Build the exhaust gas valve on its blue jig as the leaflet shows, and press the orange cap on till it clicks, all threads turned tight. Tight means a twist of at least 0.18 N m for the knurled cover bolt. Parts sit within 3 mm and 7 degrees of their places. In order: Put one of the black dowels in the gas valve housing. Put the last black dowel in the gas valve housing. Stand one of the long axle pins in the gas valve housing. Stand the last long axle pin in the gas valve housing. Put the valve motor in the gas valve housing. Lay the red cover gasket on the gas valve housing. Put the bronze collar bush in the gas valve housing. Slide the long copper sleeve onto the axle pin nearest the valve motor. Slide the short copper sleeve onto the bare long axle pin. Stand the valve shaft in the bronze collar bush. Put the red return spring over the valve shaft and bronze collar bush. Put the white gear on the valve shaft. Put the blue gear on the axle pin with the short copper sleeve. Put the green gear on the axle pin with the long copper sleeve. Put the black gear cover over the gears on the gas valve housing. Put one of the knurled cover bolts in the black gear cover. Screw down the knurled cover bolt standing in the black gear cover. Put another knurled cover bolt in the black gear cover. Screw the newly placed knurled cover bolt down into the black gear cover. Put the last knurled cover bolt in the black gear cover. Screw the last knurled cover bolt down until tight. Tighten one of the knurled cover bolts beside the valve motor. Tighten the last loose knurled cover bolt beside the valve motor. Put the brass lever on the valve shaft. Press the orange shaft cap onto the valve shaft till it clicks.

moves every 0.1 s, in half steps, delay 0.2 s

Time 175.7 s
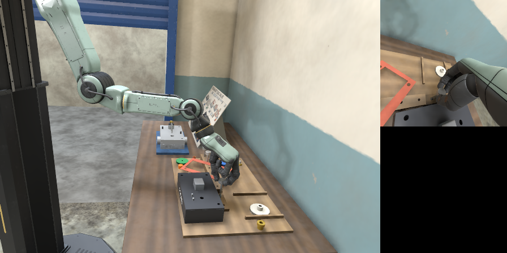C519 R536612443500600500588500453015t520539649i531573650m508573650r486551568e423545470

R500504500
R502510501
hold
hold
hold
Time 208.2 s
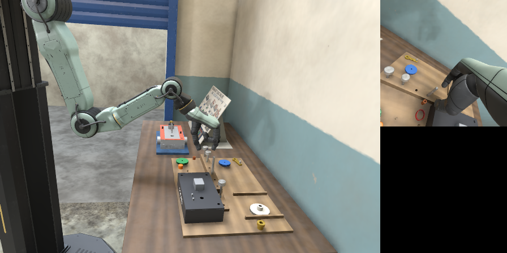C519 R525597473507600499600493498023t519527649i520585650m508553589r486549580e414579476

R563504395500508500500
R561508394500508500500
R560512396500506500500
R560518401500506500500
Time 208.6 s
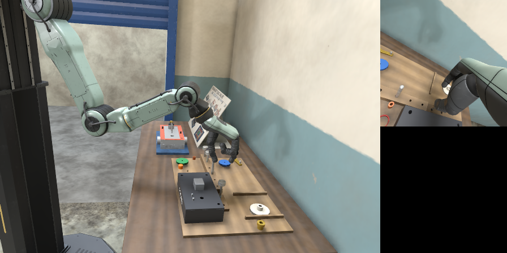C519 R538598450506600499600494493022t519528649i520585651m508553589r486549580e427574467

R559522402498506499500
R552528410498506499500
R546532422498506499500
R541536434498506499500
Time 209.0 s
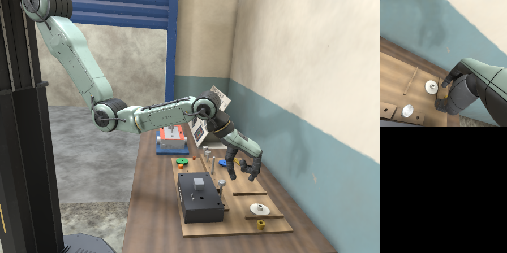C519 R551601427504600500599496489022t519528649i520585651m508553589r486549580e440564456

R534544448
R527550460498502499500
R522552469498502499500
R514548478
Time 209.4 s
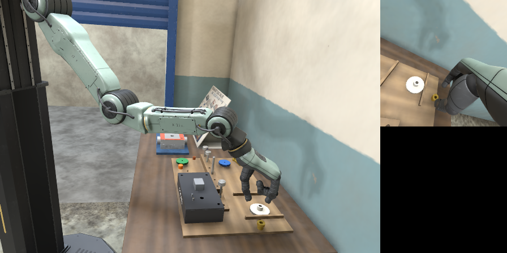C519 R560610411503600500599497485022t519528649i520585651m508553589r486549580e450554447

R507544492
R503528502
R503510504
hold
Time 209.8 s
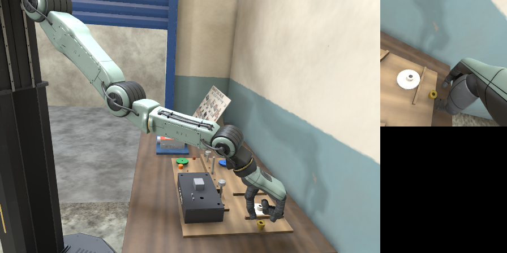C519 R563620405503600500599497485022t519528649i520585651m508553589r486549580e455547443

hold
hold
hold
R501500503
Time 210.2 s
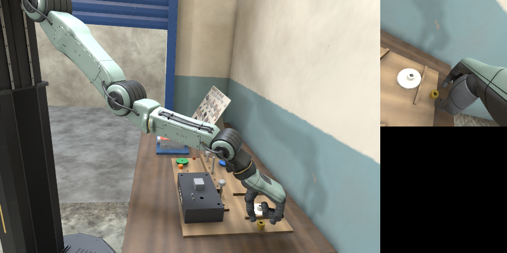C519 R563621406504600499599496485022t519528649i520585651m508553589r486549580e455547443

hold
R502502501
hold
R500500500
hold
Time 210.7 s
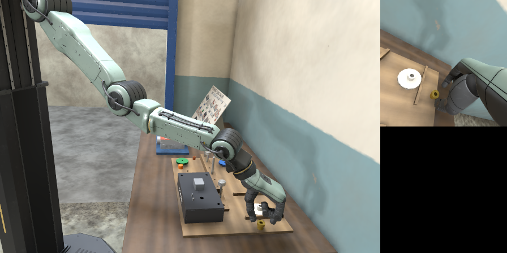C519 R563622406504600499599496485022t519528649i520585651m508553589r486549580e455547443

R500504504
R500516512
R501524514502502501500
R501522510
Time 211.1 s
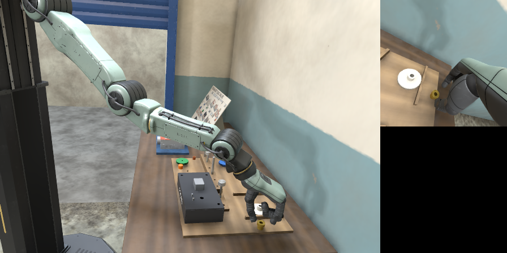C519 R563622406504600499599496485022t519528649i520585651m508553589r486549580e455547443

R501514503
hold
hold
hold
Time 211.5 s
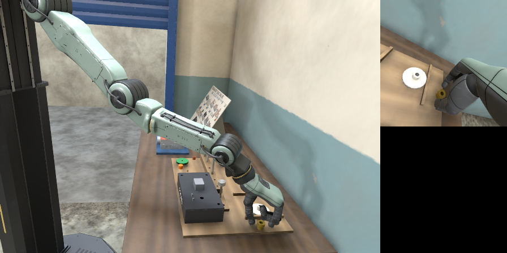C519 R564627409503600500599497484022t519528649i520585651m508553589r486549580e457545444

hold
Rt500503500i500495500
Rt500505500i500493500
Ri501493500
Rt500504500i501493500
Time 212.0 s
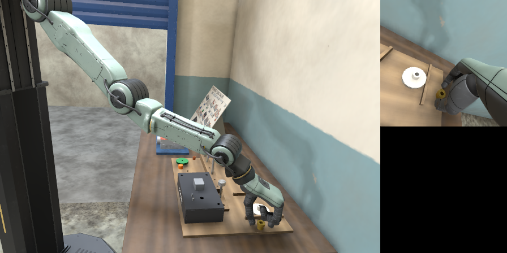C519 R564627408503600500599497484019t520530649i520582651m508553589r486549580e457545444

Rt500504500i501493500
Rt500504500i501493500
Rt499500500i500497499
Rt500504499i500494498m500500499r500500499
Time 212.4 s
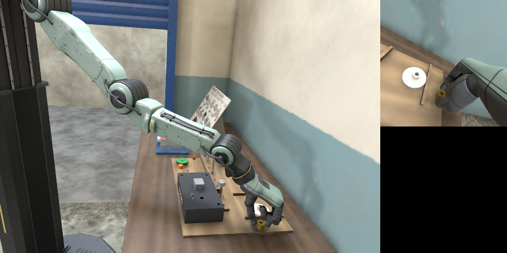C519 R564627408503600500599497484010t520534649i521574651m508553589r486549580e457545444

Rt501508498i501491497m500500496r500500496
Rt501511497i501490497
R500490500m500500496r500500496
R500472500t501511497i502490497m500500496r500500497
